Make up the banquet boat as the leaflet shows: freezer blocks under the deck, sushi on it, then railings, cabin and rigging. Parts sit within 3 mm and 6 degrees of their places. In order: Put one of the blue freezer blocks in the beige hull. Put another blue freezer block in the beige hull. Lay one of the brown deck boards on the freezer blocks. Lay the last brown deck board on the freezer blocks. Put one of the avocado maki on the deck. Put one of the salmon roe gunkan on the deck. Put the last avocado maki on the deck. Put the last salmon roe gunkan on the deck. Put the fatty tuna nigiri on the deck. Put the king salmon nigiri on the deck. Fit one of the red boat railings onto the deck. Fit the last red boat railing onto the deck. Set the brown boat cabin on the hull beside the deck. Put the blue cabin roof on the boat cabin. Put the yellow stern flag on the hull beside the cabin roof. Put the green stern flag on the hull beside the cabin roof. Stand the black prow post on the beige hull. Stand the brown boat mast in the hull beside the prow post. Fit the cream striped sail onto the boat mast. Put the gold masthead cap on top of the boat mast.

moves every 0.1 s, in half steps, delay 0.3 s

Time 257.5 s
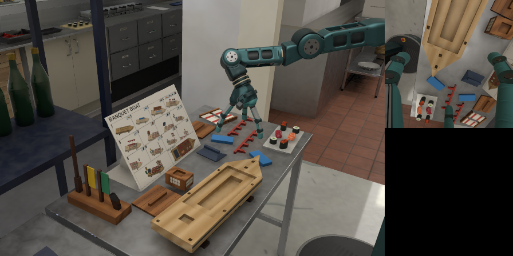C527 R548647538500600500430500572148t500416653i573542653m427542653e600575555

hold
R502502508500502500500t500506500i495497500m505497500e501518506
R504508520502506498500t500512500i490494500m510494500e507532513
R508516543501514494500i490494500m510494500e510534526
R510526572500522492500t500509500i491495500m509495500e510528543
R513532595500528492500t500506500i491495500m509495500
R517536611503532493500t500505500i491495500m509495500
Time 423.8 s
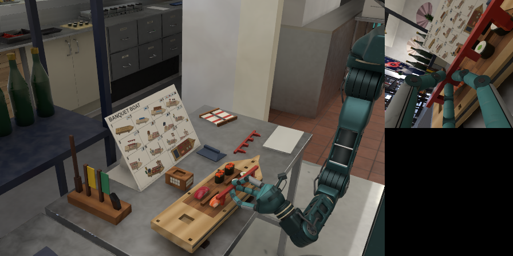C527 R540676484421509561506600494013t500485652i513507652m487508652e625679501

R500500500i488491493m512489492
Ri488491492m512489492
Ri488491492m512489492
R504502500498498500500i488491492m512489492
R508506498498496500500i488491493m512489492
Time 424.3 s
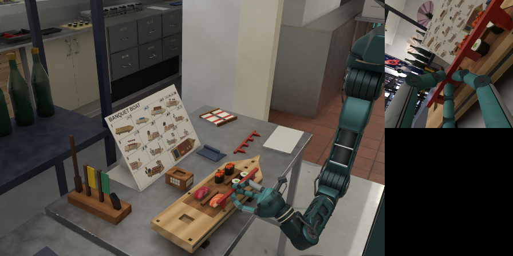C527 R541678484421508561507600495013t500485652i513507653m487508652e625679501

R508508498498496502500i488491493m512489492
R504506500i488491493m512489492
R500506502i488491493m511489492
R500508500i488491493m511489492
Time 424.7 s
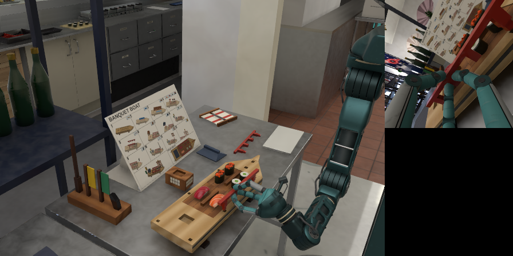C527 R542679484420509560507600494013t500485652i513507652m487508652e626679501

R500508500i488491493m511489492
R500508500i488491493m511489492
R498512500i488491493m511489493
R498516500i489491493m511489492
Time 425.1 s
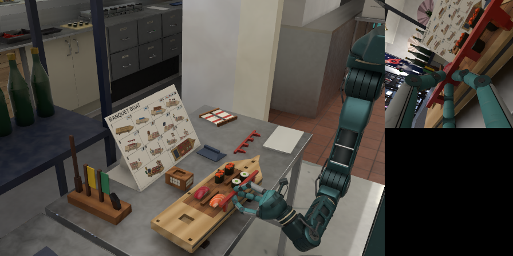C527 R542680484420508559506600494013t500485652i513507652m487508652e626680501

R498500500i489491493m511489492
Ri489491493m511489493
Rt500512494i489491493m511488493
Ri489491494m511489493
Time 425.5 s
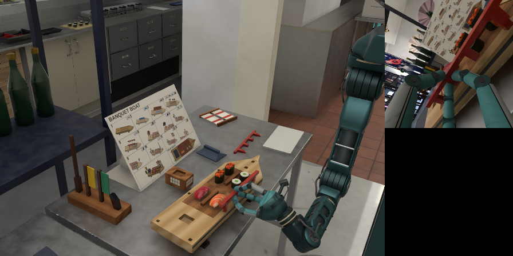C527 R542680484420508559505600494013t500484652i512507652m487507652e626679501

Ri489491494m511489493
Ri489491494m511488493
R498502500502500500500i489491493m511488492
R498502500504500502500i489491493m511488493
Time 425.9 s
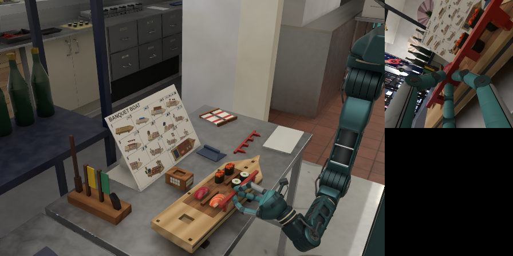C527 R542680484420509559506600494013t500485652i513507652m487508652e626680501

R498502502504502502500i489491493m511488493
Ri489491494m511488493
Ri489491494m511488493
R500502500i489491493m511488492
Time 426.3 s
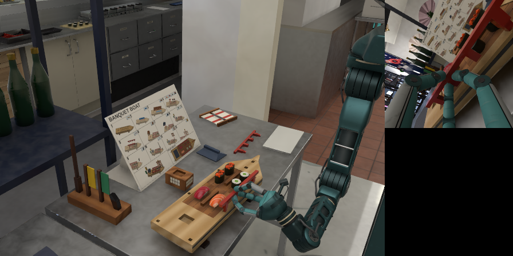C527 R542680484420507560505600496013t500485652i513507652m487507652e626679501

R500504500i489491493m511488492
R500506500i489491493m511488492
R500508500i489491493m511488492
R500510500i489491493m511488492
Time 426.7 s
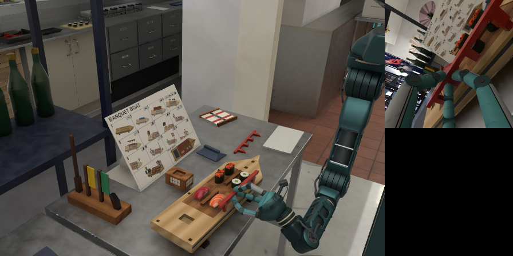C527 R542681484420506560505600496013t500485652i513507653m487508652e626679501

R500510500i489491493m511488492
R500508500i489491494m511488493
R500508500i490491494m511488493
Ri490491494m511488493
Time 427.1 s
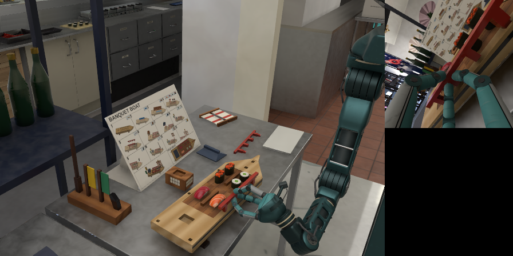C527 R542683484420506560505600496013t500485652i513507653m487508652e626679501

Ri490491493m511488492
Ri490491493m511488492
Ri490491493m511488492
Rt500507497i494494497m506493496
Rt500501500i499499500m501499500
R500502500t500499500i501500500m499500500
Rt500499500i501501500m499501500
Rt500498499i502501499m498501499
hold
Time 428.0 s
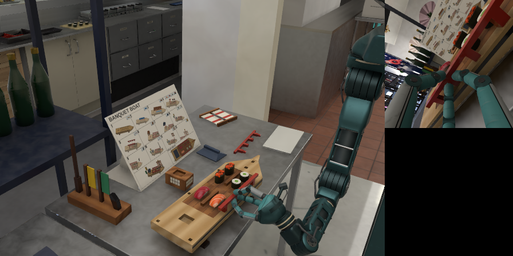C527 R542684484420506560504600496015t500484653i513508653m486508653e625679500

hold
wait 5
R508500496t500495500i505503500m495503500
R516498488t500490500i509505500m492505500
R528498479t500492501m492504501
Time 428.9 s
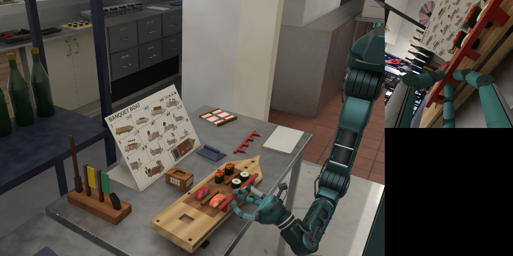C527 R542684484420506560505600496020t500481652i515509652m484509652e625679500

R537494471498500502500
R531482473486502508500t500499500
R512466482470506513500
R490454496454506521500
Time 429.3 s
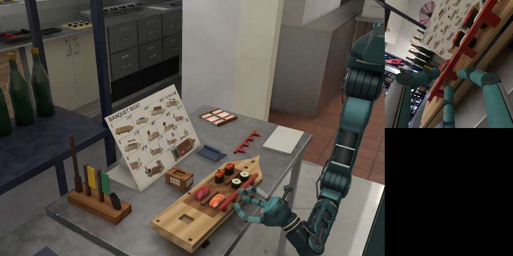C527 R546684481420506560505600496037t500473652i523513652m477513652e626679499

R474448508445506527500
R464446517441508529500
R458448521439506531500
R451452529441504535500
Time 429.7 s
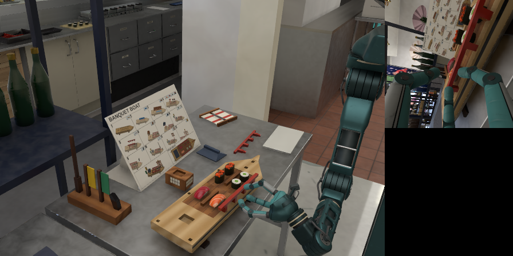C527 R548676478421512560492595470039t500473652i524514652m476514653e625677495

R449458535443504537500
R447462541443502539500
R447466547445502541500
R447470553445504543500
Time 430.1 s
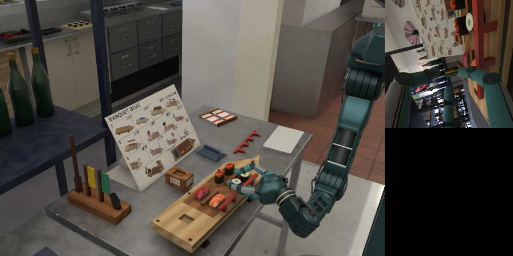C527 R538665483419519556470568433039t500473652i524514652m476514653e619675492

R449476557445506543500
R455478561445508543500
R459478563445510545500
R463482567447512545500
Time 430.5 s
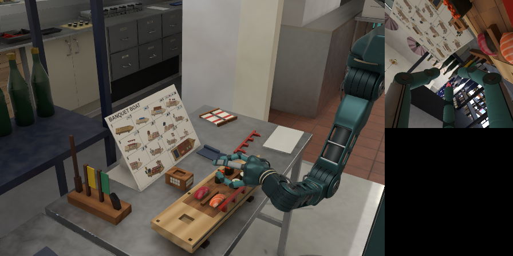C527 R526658494415515550453522414039t500473652i524514652m476514653e613673493

R467486569447514545500
R477488566451516541500
R485490558459516535500
R491494544472512525500
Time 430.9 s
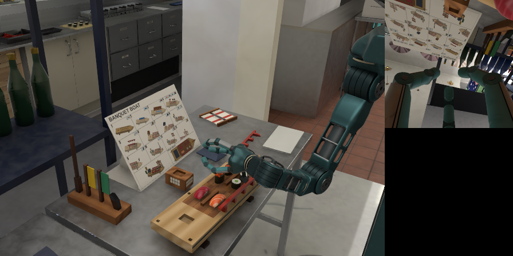C527 R517654508415507552448470420039t500473652i524514652m476514653e607672497

R496498526482508516500
R500500512492504508500
hold
R500500500
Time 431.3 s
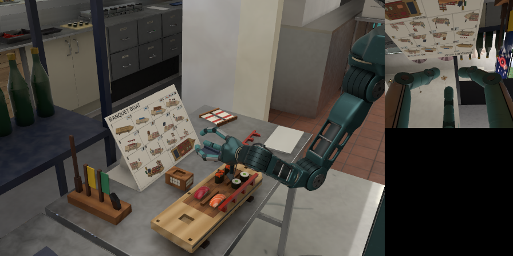C527 R514652519420503560452438438039t500473652i524514652m476514653e603672501

hold
R500500500500500500500
R500500508494502504500
R500498518488506512500
R501498536478512522500
R503500552467518531500
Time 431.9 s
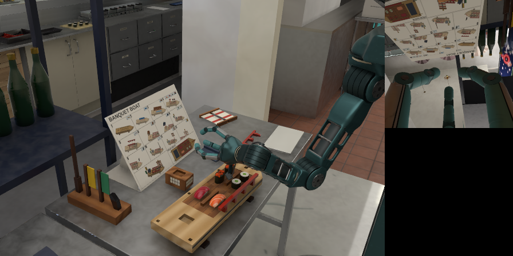C527 R514652520420502561453436440039t500473652i524514652m476514653e603672502

R509504566459524539500
R517508572453530545500
R527512572453534547500
R535516571453536545500
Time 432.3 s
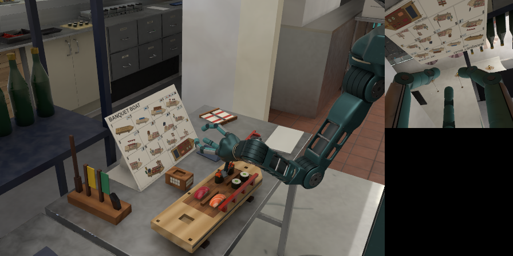C527 R514652528426500567459420455039t500473652i524514652m476514653e602672504

R541520569453538545500
R545524567453540543500
R551528565455542541500
R557532565457544539500
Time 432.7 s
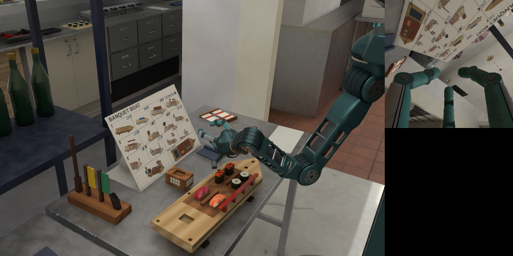C527 R520655544444504583485401494039t500473652i524514652m476514653e602673510

R561536563457546539500
R565538561457548535500
R567540559459550533500
R569542555461550529500
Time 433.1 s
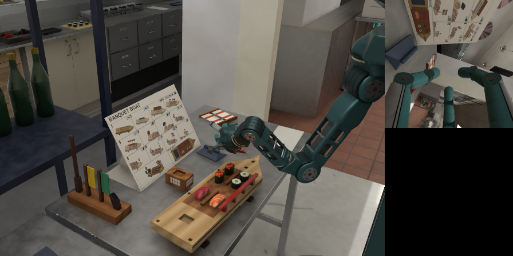C527 R532661559468520593520406527039t500473652i524514652m476514653e604675517

R565540549466546525500
R557534541470540519500
R542524527478530512500
R526514516488518506500
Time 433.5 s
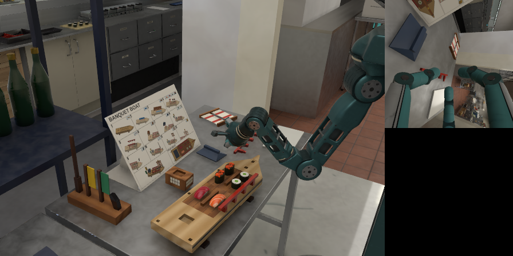C527 R547671571495544590555426540039t500473652i524514652m476514653e608677524

R510506506496508504500
R502502502
R500500500500500500500
hold
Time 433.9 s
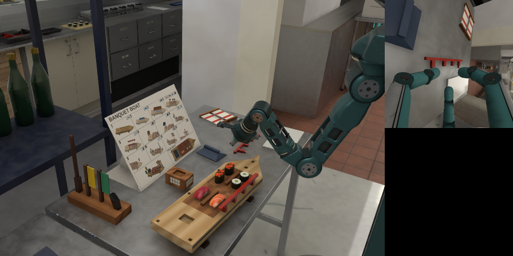C527 R557677578509559580570439537039t500473652i524514652m476514653e611678528

R500498500
R500490500e498488500
R500474500e498472500
R500458500e496460500
R500450500e492456502
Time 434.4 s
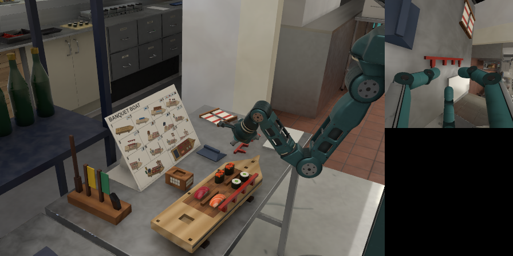C527 R557677578509559580571440536039t500473652i524514652m476514653e611678528

R500452500e492456502
R500458500e496458500
R500470500e504462498
R500486500e510474498
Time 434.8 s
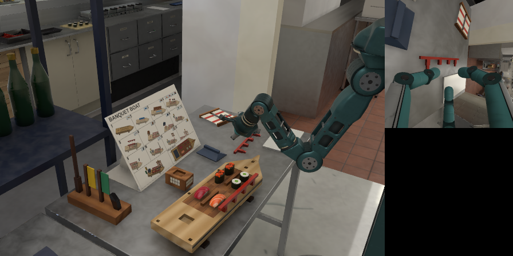C527 R557669578509559580571440536039t500473652i524514652m476514653e610670528

hold
hold
hold
hold
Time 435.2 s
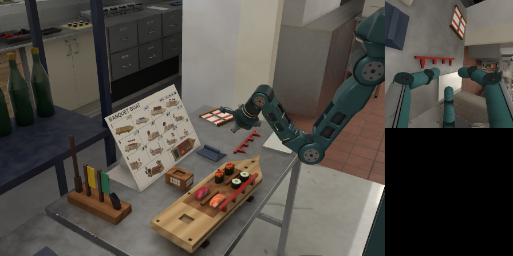C527 R557662578509559580571440536039t500473652i524514652m476514653e611663528

R500498500
B492500500
B477500500
B461500500
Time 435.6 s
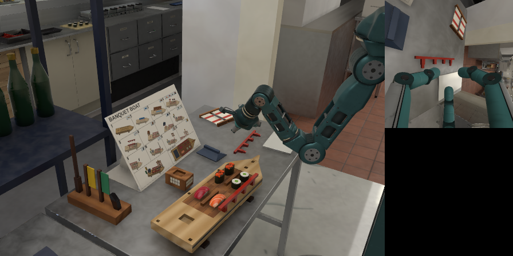C527 R557662578509559580571440536039t500473652i524514652m476514653e611663528

B452500500
B451500500
R502498498500500500500 B458500500
B472500500
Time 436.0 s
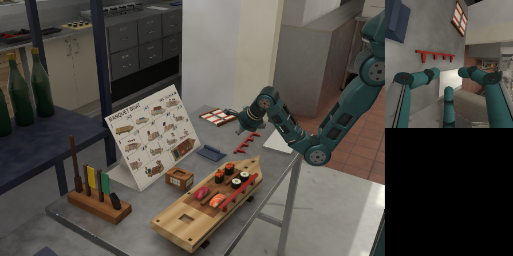C527 R564663574510559580571440536039t500473652i524514652m476514653e619663523

B489500501
B499500508
B502500521
B501500536
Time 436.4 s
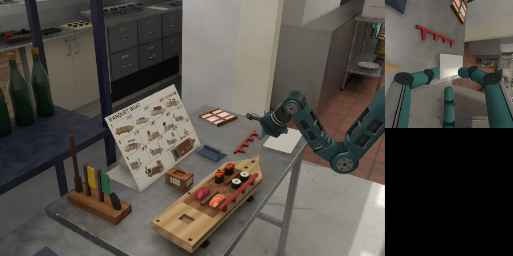C527 R581661563509559580571440536039t500473652i524514652m476514653e634663514

B500500548
R502498494 B500500558
B500500566
B500500572
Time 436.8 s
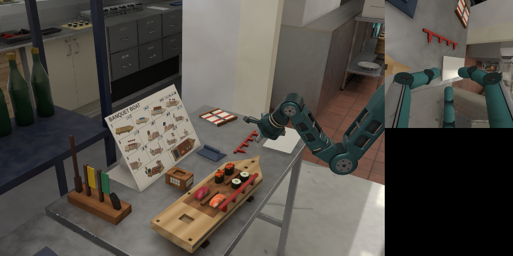C527 R576662558505559580569440540039t500473652i524514652m476514653e633663511

B500500574
B500500574
R503498499 B500500571
B500500567
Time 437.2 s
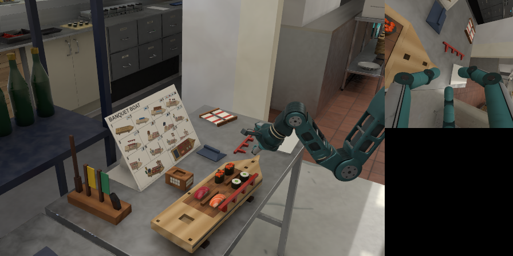C527 R566662536489559580560440553039t500473652i524514652m476514653e631663502

B500500559
B500500549
B500500537
B500500524
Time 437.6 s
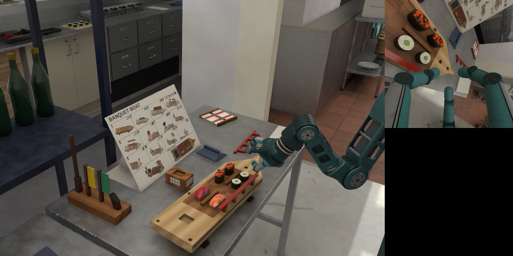C527 R561662510472559576547440564039t500473652i524514652m476514653e631663491

R501500503 B501500510
R499500504 B508500502
B521500499
B536500500
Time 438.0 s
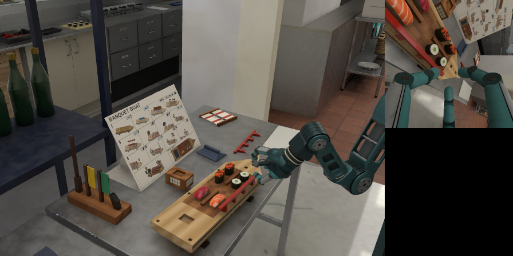C527 R560662496464559572539440570039t500473652i524514652m476514653e632663485

B548500501
B554500501
B554500501
B548500501
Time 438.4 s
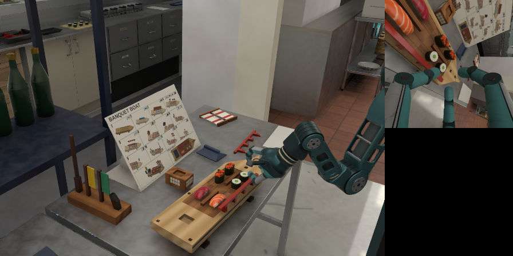C527 R553661496463559572539440570039t500473652i524514652m476514653e624663485

B536500501
B521500501
hold
hold
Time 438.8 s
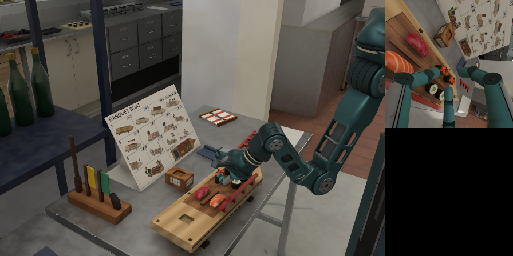C527 R528662495463559572539440570039t500473652i524514652m476514653e601663484

hold
hold
hold
R500504500494504501500
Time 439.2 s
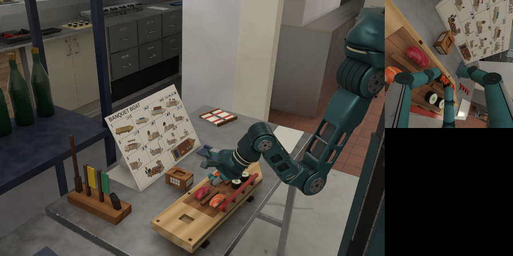C527 R523662494463559572539440570039t500473652i524514652m476514653e596663483

R507504500488508504500
R517506500478514507500
R522508501467522509500
R526512501460528508500
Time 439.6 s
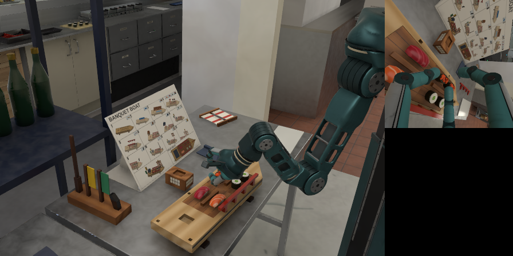C527 R524662494464560571540441570039t500473652i524514652m476514653e596663484

R529514501454532507500
R530514499453534504500
R530512499456536500500
R530512499455536498500
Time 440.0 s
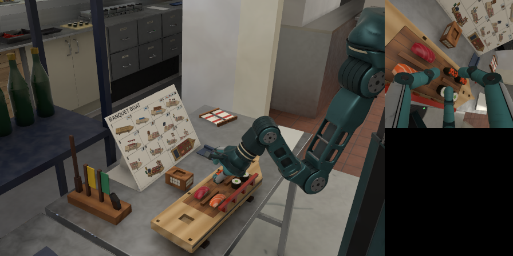C527 R528664494470573561554460575039t500473652i524514652m476514653e598664486

R530512499455536495500
R530512499457536492500
R530512499461536490500
R526510498464532489500
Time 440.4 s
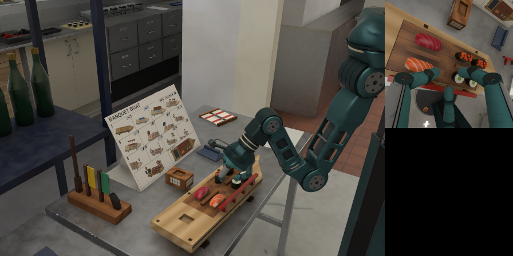C527 R535668493482591538573486567039t500473652i524514652m476514653e599664490

R523506499468528490500
R516504499479520492500
R510504500487512494500
hold
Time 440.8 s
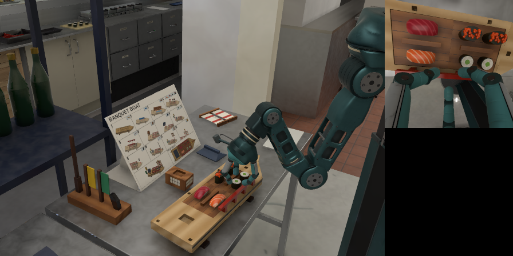C527 R542671492495599511588499548039t500473652i524514652m476514653e601665495

R500500500498502499500
hold
hold
R499508502
